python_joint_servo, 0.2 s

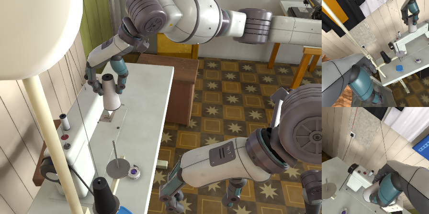R joints 124 9 -66 46 -128 81 -143, 1035 -32 1172, 0 0 -100, 100 -8 0, 32, tips 21 31 153, 30 81 155, 6 84 154. L joints 124 56 -69 92 74 -83 29, 823 351 1201, -1 2 -100, -100 9 1, 70, tips 21 -13 153, 30 -103 154, 6 -103 154. Torso joints 404. Camera 915 603 1661, -4 -74 -67, -100 5 0
right.servo_j([2.156, 0.155, -1.149, 0.798, -2.236, 1.410, -2.493])
right.gripper.move(0.032)
right.move_thumb(0.021, 0.031, 0.153)
right.move_index(0.030, 0.081, 0.155)
right.move_middle(0.006, 0.084, 0.154)
left.servo_j([2.167, 0.985, -1.207, 1.614, 1.294, -1.451, 0.503])
left.gripper.move(0.070)
left.move_thumb(0.021, -0.013, 0.153)
left.move_index(0.030, -0.103, 0.154)
left.move_middle(0.006, -0.103, 0.154)
torso.move(0.404)

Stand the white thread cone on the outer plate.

right.servo_j([2.199, 0.066, -1.139, 0.681, -2.190, 1.363, -2.614])
right.gripper.move(0.017)
right.move_thumb(0.023, 0.048, 0.149)
right.move_index(0.030, 0.070, 0.152)
right.move_middle(0.006, 0.078, 0.152)
left.move_thumb(0.021, -0.012, 0.153)
left.move_index(0.030, -0.104, 0.154)
